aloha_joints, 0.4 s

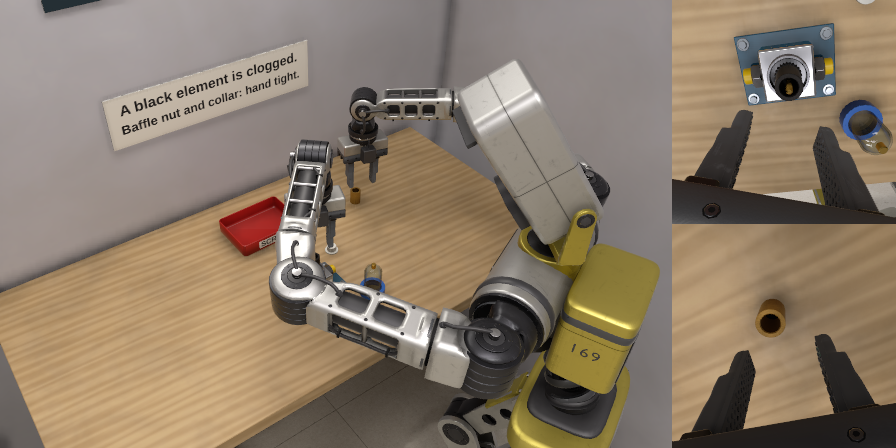R joints 97 40 -101 67 -82 86 -117, 555 -291 78, 0 0 -100, -60 -80 0, 48. L joints 94 14 -81 79 92 -101 23, 478 27 147, 0 0 -100, -68 -74 0, 48. Torso joints 366. Base. Camera -87 854 1047, 40 -65 -65, -85 -53 1
[1.634, 0.243, -1.406, 1.378, 1.599, -1.765, 0.400, 0.44, 1.693, 0.701, -1.771, 1.170, -1.437, 1.499, -2.044, 0.43, 0.366, 0.000, 0.000, 0.000]

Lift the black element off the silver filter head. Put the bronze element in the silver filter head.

[1.594, 0.203, -1.428, 1.314, 1.558, -1.724, 0.370, 0.44, 1.654, 0.654, -1.770, 1.071, -1.441, 1.475, -2.094, 0.43, 0.366, 0.000, 0.000, 0.000]
